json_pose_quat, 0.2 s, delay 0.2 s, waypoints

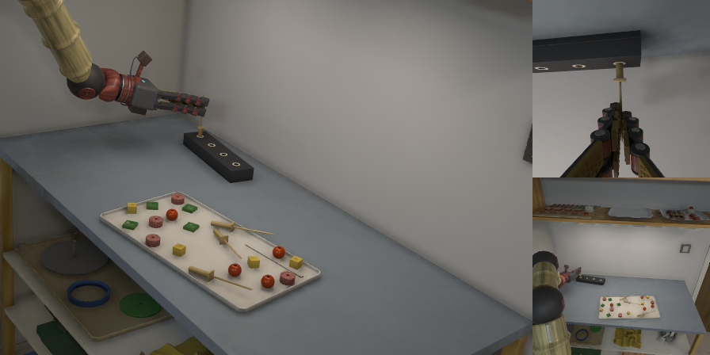R 784 405 109, 97 0 -24, 0 100 -1, 2. Base. Camera 134 -1196 691, 43 81 -40, 90 -42 12
{"arm": {"position": [0.784, 0.405, 0.109], "rotation": [0.617, -0.004, 0.787, -0.003], "gripper": 0.002}, "base": [0.000, 0.000, 0.000]}

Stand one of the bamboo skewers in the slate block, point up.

{"arm": {"gripper": 0.018}, "base": [0.000, 0.001, 0.000]}
